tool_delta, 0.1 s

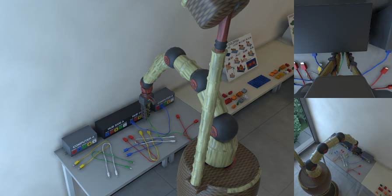R 28 1376 1605, 1 100 1, 76 -1 65, 19. Base. Camera 1423, 2 61 79, 100 -3 0

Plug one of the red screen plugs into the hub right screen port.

R497502482500501503505
